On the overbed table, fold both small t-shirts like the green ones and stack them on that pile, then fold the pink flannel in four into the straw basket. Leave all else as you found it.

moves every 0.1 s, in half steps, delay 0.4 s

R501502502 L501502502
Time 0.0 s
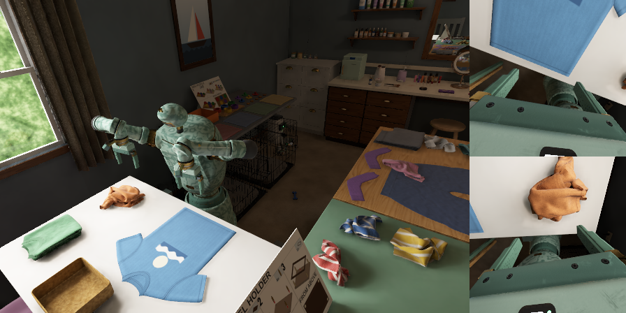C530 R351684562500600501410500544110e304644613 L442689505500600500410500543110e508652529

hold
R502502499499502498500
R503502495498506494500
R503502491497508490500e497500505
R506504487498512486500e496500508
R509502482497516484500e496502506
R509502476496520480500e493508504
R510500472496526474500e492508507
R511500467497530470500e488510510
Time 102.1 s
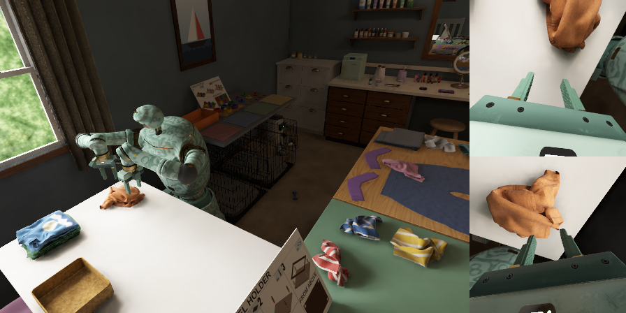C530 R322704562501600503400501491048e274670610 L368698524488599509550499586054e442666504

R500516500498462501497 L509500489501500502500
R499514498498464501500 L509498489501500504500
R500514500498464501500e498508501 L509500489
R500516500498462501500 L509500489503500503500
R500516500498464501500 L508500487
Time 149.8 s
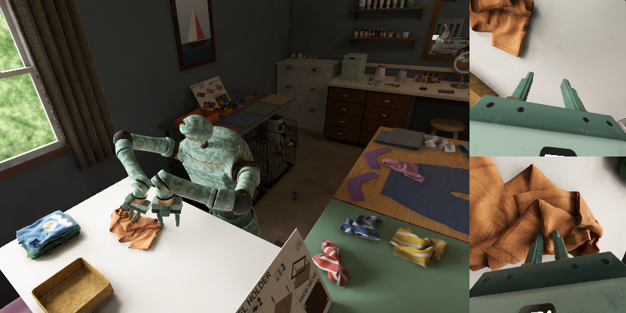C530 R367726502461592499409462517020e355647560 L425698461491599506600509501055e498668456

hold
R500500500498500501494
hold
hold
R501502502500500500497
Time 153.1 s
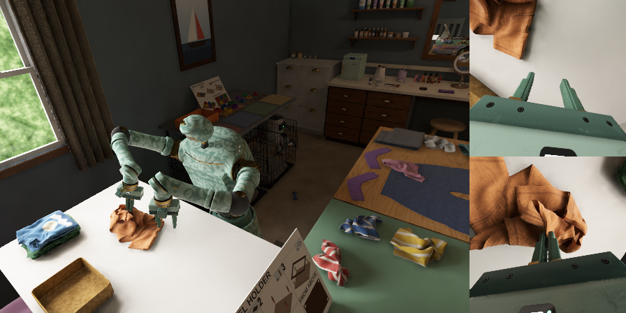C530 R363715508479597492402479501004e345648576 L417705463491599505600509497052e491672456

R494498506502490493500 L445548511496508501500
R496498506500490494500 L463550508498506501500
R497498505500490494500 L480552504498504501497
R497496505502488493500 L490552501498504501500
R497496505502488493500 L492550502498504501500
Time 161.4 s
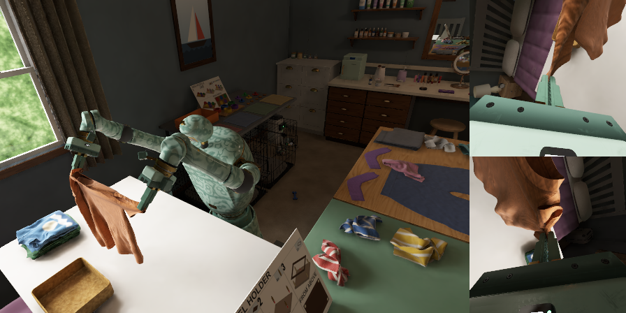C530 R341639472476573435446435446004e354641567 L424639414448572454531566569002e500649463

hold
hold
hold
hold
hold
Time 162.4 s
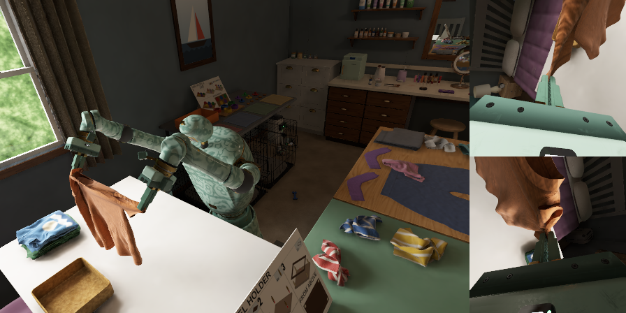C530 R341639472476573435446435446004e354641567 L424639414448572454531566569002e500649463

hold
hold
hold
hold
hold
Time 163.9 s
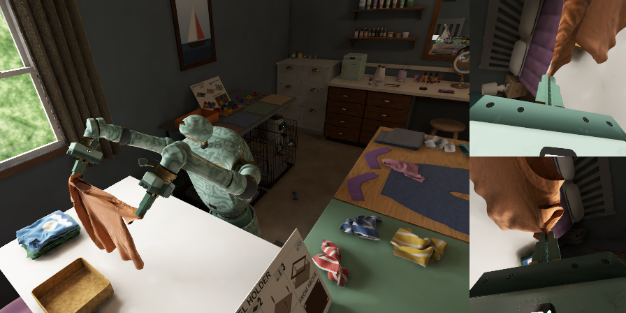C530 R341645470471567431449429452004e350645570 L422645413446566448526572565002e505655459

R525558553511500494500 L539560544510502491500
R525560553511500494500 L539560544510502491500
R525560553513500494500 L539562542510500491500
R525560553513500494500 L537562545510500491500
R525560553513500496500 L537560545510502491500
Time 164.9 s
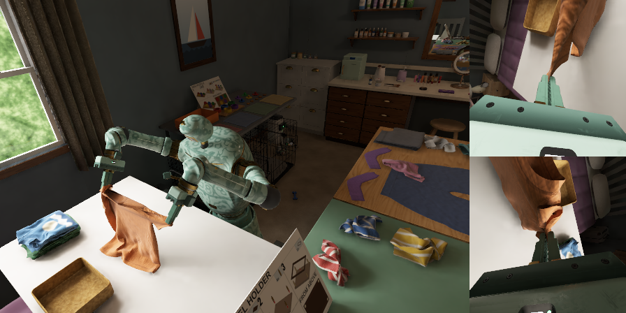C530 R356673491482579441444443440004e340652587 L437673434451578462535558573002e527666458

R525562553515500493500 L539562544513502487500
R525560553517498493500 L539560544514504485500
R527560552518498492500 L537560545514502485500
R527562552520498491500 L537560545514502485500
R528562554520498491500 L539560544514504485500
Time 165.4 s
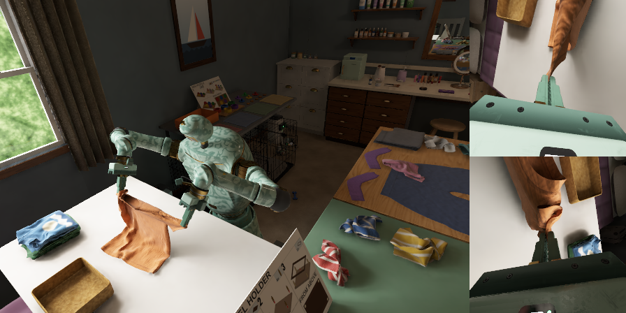C530 R364687504488585449442452434004e337656594 L446688447456585471541548578002e536671460

R528562554518498492500e498506513 L537562545514504485500
R528562554518498492500 L537560545515504487500
R528562554520498491500 L538560547515504487500
R528562554521498493500 L540562546514504485500
R528562554519498494500 L540562546514504485500
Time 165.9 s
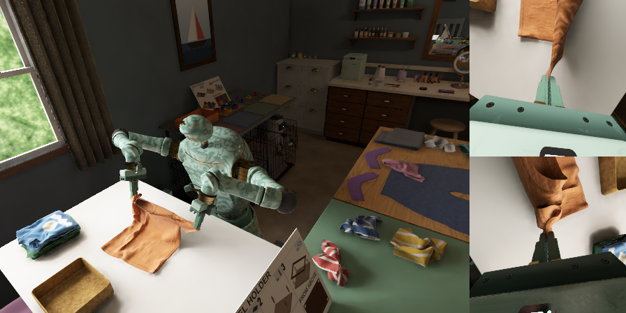C530 R374704517498593462441469426004e335660597 L455704460466593485549531582002e542675462

R530562553517498493500 L538562547512502486500
R530564553518496492500 L538562547512502486500
R528564554519496494500 L540562546512504486500
R527558552517498495500 L537558543512504486500
R518538536511500496500 L526538527
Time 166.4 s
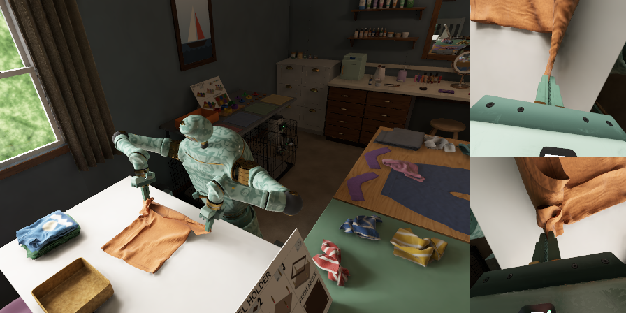C530 R381718528506597475441483421004e334665599 L463718472474596497553517583002e548680464

R504518518506500500500 L513516508503502495500
L506504500
hold
hold
hold
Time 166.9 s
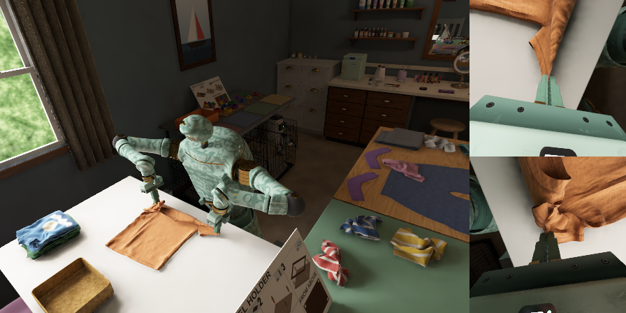C530 R387728537512598484442494419004e333669599 L469728480481598505556506583002e551683466

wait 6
R496502508503500501510
R495502510503500501514
R497500509
R498500507503500501506
R497500505
R497500505
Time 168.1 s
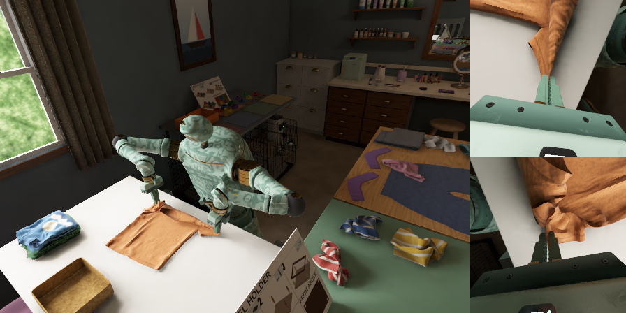C530 R387728538512598485442494418018e332669600 L470728480482598505556506583002e551683466

hold
hold
hold
R518478496502510499506
R537456490503520497512
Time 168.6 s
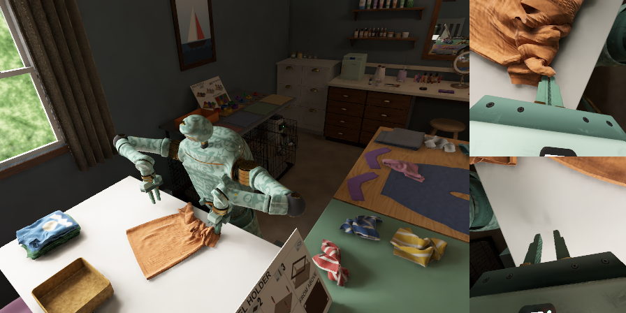C530 R386728539511598486442495418024e333669601 L470728480482598505556506583002e551683466

R544444486503524497500
R544448486504524494503
R550460484507526496500
R559474481507528496503e537438444
R563482480508530498500
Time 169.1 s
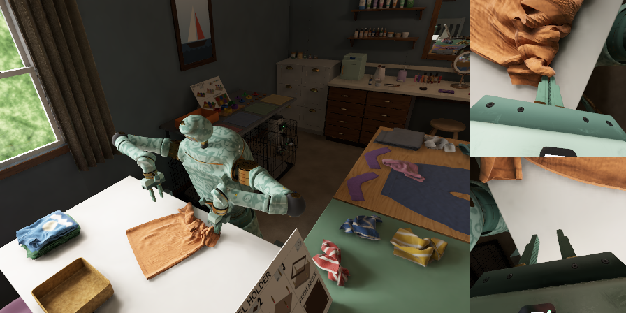C530 R392720537511598487433497426036e335662595 L470728480482598505556506583002e550683466

R562484482508530498500
R562484482506530498500
R559484481505528496500
R538490488503518497500
R513498496501506497503
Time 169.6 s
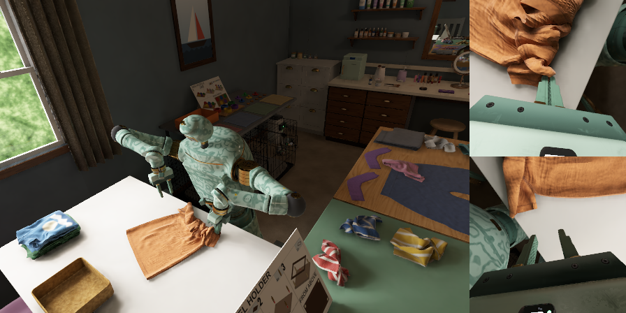C530 R407712532511599491416504445042e344646581 L470728480482598505556506583002e550683466

hold
hold
hold
hold
hold
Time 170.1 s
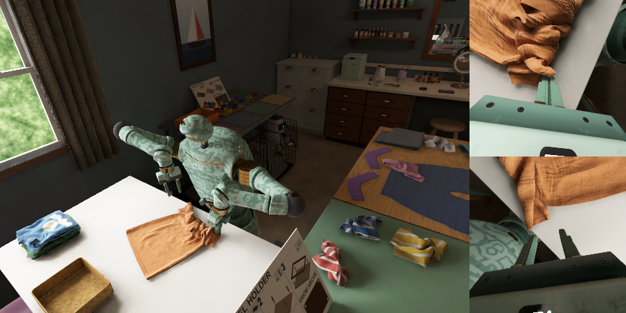C530 R415709529512599492410507458045e351641574 L470728480482598505556506583002e551683466

R521518500501500504497
R541534497504498507495
R551542494504498507500
R551540494504498505500
R549540495502498506500
R547540495502500508497
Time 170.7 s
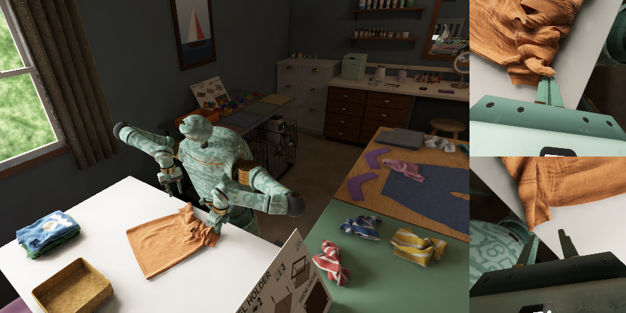C530 R419713529509599494410506457040e355640568 L470728480482598505556506583002e550683466

R537540499504500505500
R523538501504500505500
R515538501504500505500
R513538502504500505500
R509536501
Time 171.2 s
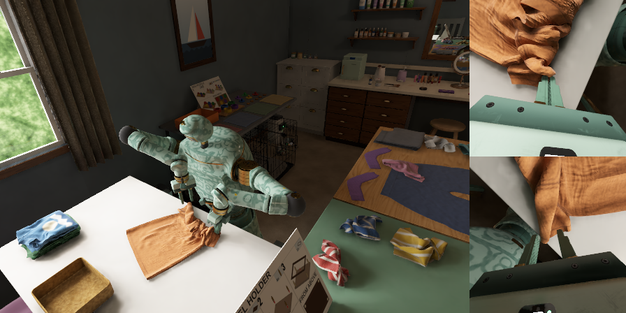C530 R432724527503600498410502456037e368639553 L470728480482598505556506583002e550683466

R503532501500500500492
R498520501
R496508499500500500493
R493510498500500500500
R494510500500500500493
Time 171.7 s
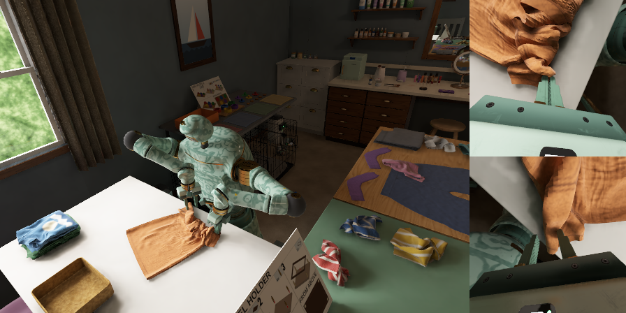C530 R434732527500600500410500456029e374643546 L470728480482598505556506583002e550683466

R494508500
R494508500502500499494
R493510498
R493510498500500500497
R491508499
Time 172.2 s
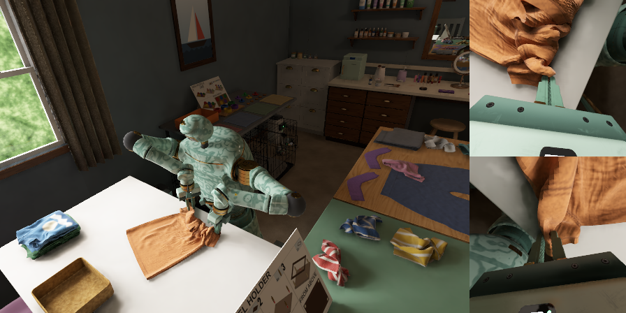C530 R433732527500600499410500456015e373643546 L470728480482598505556506583002e551683466

R491508499500500500497
hold
R494508500
R484500503500494500500
R472492505499490498500
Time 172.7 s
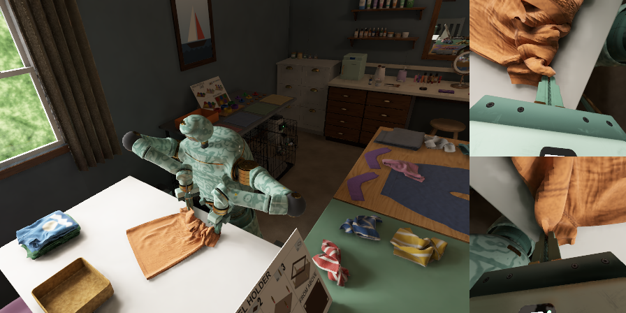C530 R431732526500600499410500456004e372643547 L470728480482598505556506583002e551683466

R466484507499488496500
R464482507497486497500 L501502502
R457486510497484497500
R447492511497480497500
R441494513497478497500
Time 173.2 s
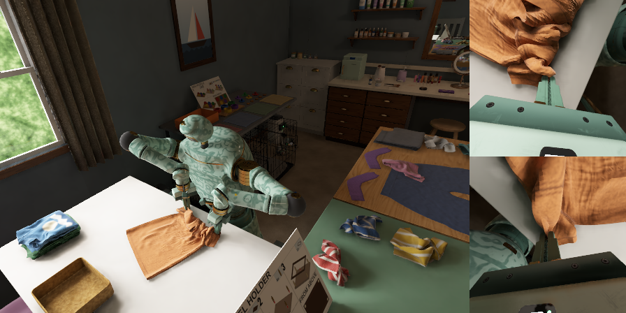C530 R426730527502600499413501451004e365644551 L470728480482598505556506583002e551683466

R441496513495478497500
R443496512495478497500
R444496514497478497500
R447500517497482497500
R451504518497486499500
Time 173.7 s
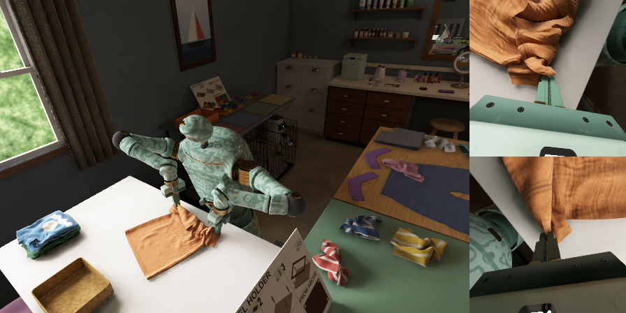C530 R413727530506600495423502437004e350649565 L470728480482598505556506583002e551683466

R454506519497488499500
R452506522497488499500
R452506522497486499500
R456504518497488499500
R472504511498492501500
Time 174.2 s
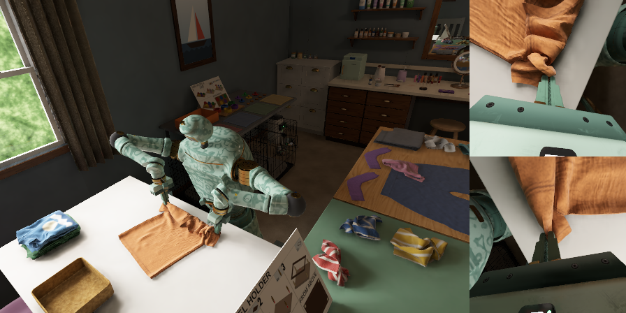C530 R399727534510599493433502425004e339657582 L470729480482598505556506583002e551683466

hold
R501502502
hold
hold
hold
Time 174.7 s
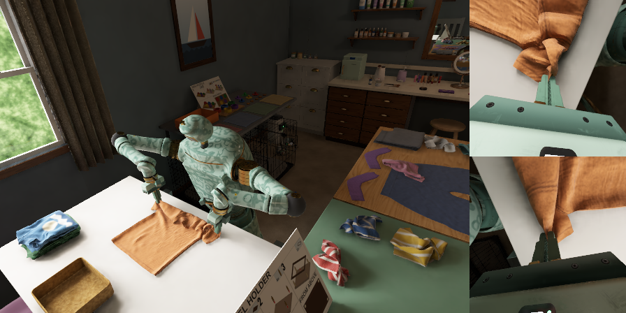C530 R390728538512599492440500420004e335663594 L470728480482598505556506583002e551683466

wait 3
R492498502500498500500 L506498494499500498500
R485496507498496501500 L513494487497500497500
R482494508498496501500 L514492485497500497500
R483496507499496503500 L515494487497500497500
R485500507499496503500 L513498487499500496500
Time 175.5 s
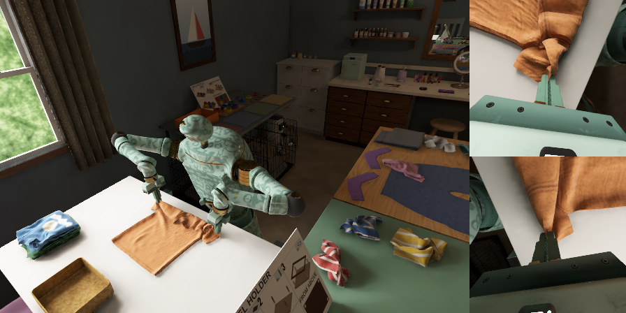C530 R389727538511599492440500420004e334663594 L470728479483598505556506583002e551683466

R489506506497498503500 L513504487
R489510506 L510506491
R491510505 L510508493
R495506504
hold
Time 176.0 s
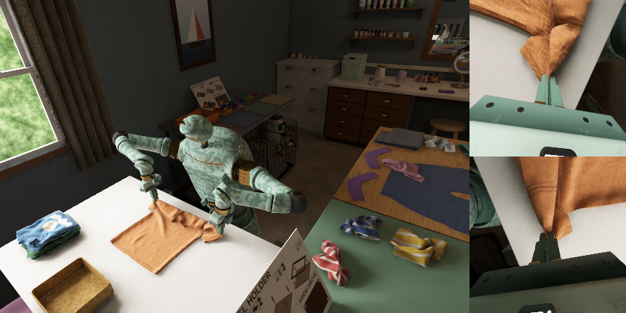C530 R385727539510599490443497418004e334664600 L474727476485599503556506583002e553682468

hold
R500502500498500501500
hold
R501502502
R503506501 L501506502
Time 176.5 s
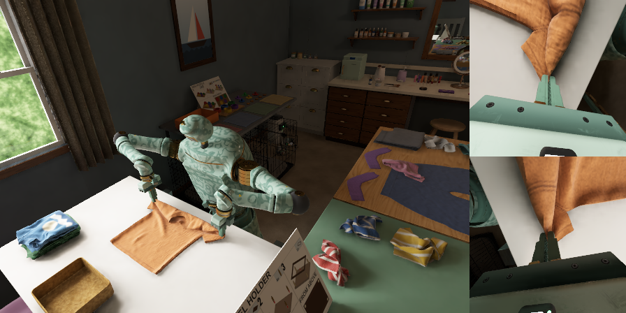C530 R384728540510599490443497418004e333665601 L475728475486599503556506583002e555683469

R506518500 L499518509502500499500
R508522499500500500510 L497522511504500499511
R505514503 L499514509
R503504503500500500517 L502504506500500500515
R503502503 L502502506
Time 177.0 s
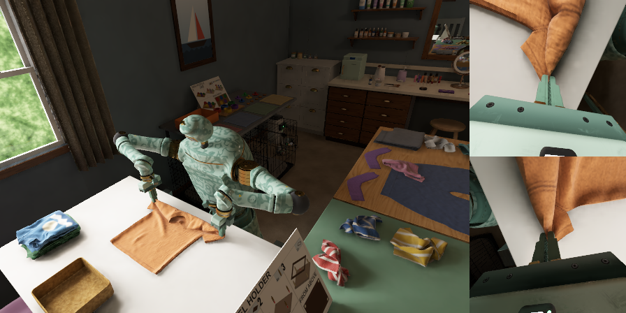C530 R384729540510599489442496418004e333666601 L475729475486599504556505583002e554683469

R501492504 L503494501
R499474503498500501500 L503474497
R496458501 L503458497498500501500
R494452502499500503500 L503452497e500478500
R492460482497500503500 L484460488497500503500e484478490
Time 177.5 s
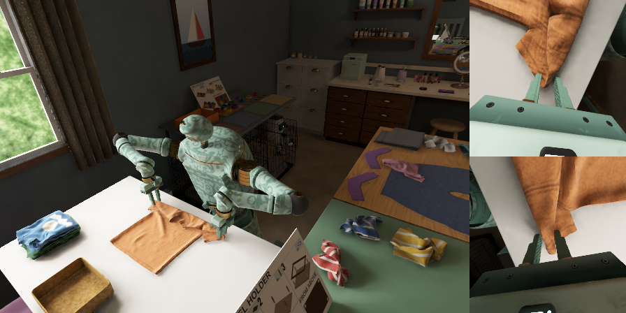C530 R385729541510599489442496418026e333667600 L475729476486599505556504583026e554684469

R488476443494502502500 L445476473496498506500e450478470
R482490411494502500497 L412490461496498506497
R480494399492500501500 L402494458496500506500
R481490401490500503500e511488438 L403492460496500508500
R482490403490502503500e516486438 L403490460494498508500
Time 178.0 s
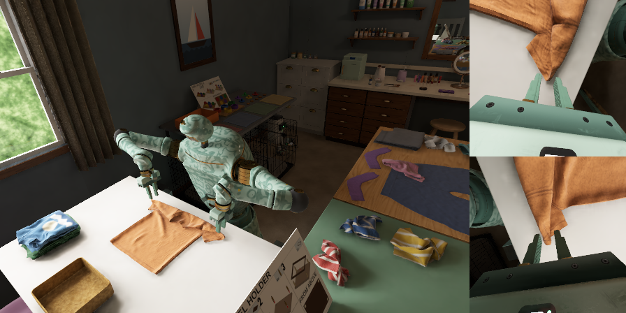C530 R383719535508599486442493419026e335661600 L470719474483599502556508583026e550679466

R484498404490502501497 L406496461494498508500
R486512410492502501500 L411510464496500508500
R488518418492500501500 L416518468496500508496
R490522423492500502500 L421522471496498508500
R490524423494502502497 L421524471496498508500
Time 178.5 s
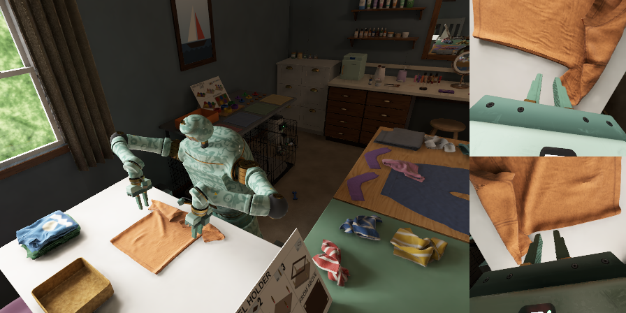C530 R378717509506598480441487420020e338660582 L445717463479598498554513583023e527677456

R490524421494502500500 L421524469
R490522421492500501500 L421524469496500506497
R490522423492500501500 L419522471496500508500
R493518437 L436518476
R496512468496502501500 L467510488497498503500
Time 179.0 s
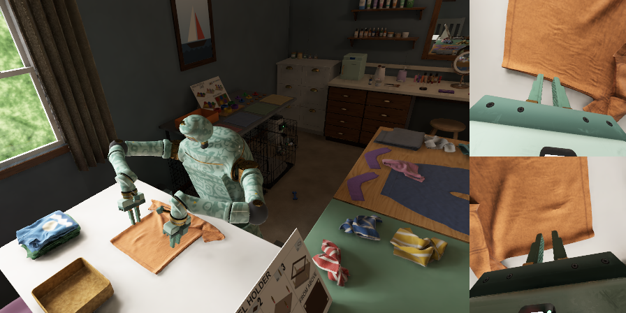C530 R374722488506597475441483421017e342665567 L423722454474597496553517583019e509681454

R499504492
L501502502
hold
R499508498 L497510499
R498520494 L495518497
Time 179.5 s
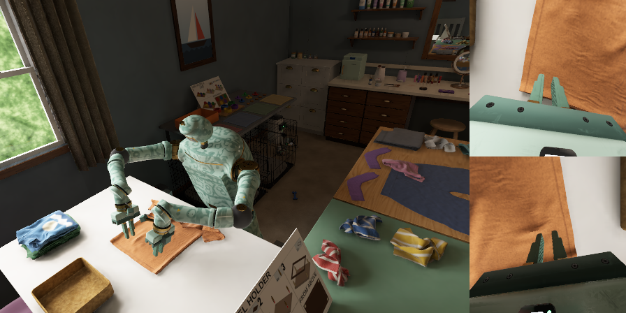C530 R372726476505596472440480422017e345669559 L410725449472596494552521583016e497684454

R499530490 L492528494
R498534488 L489532493
R499526490 L492526494
L497514499
R496508495 L496506495
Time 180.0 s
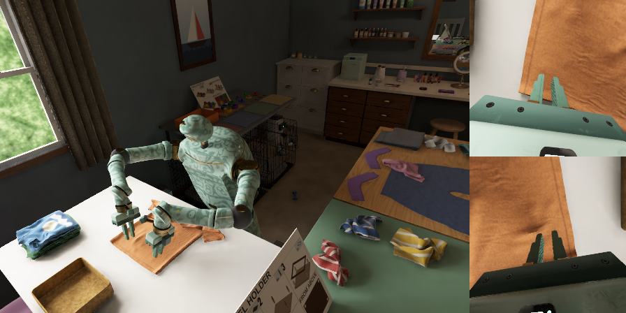C530 R372729474505596471440480422017e346671558 L409729448471596494552521583016e497686454

R488508483 L488506483
R479508475 L481506473
R478508469e513502483 L479504469
R478508469 L479504467
R478508469 L479504467
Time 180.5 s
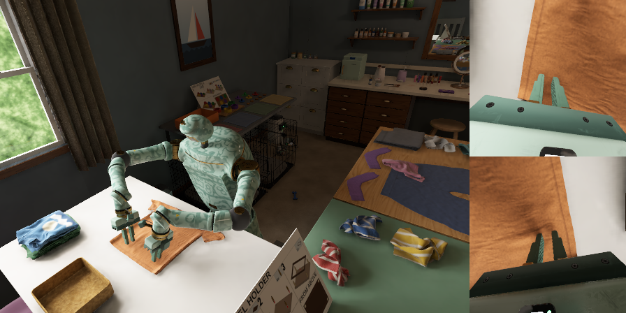C530 R371731471505596471440480422017e347673556 L407732446471596494552521583016e494688455

R478506469 L479504469
R476506470 L479504469
R482498476498500501503 L483494474499500503504
R493478490 L494474487
R508456512500500500508 L511454513500500500508
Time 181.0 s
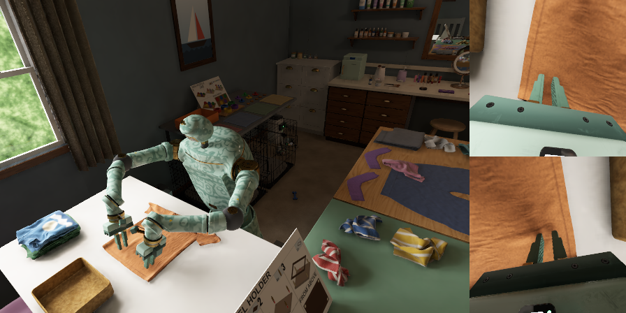C530 R365732464505596472440480422017e351675550 L402732438472596494552520583016e487688456

R526438548503498497500 L535440543506502498500
R540436571504498492508e470448552 L552436565508502499508
R544436578505498490500e473444555 L559438572510502499500
R548448583507496489500 L564450574513504496500
R553472592511496488500 L568472581517504495500
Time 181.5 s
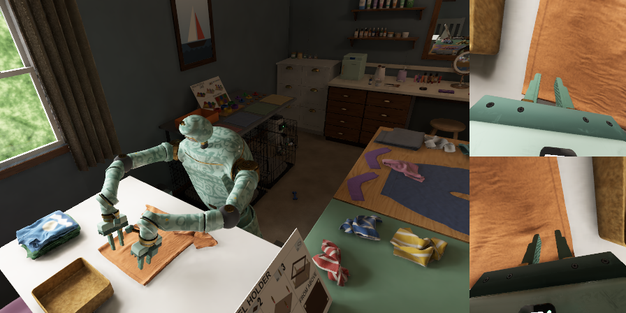C530 R365724465506596472440481422028e350672551 L403723439471596496552519583028e488684456

R555490598512496486504 L572490586518504492504
R555496600514494485500 L574498588518506492500
R545498582513494487500 L561498573517506493500
R525500545 L534500542
R509502514
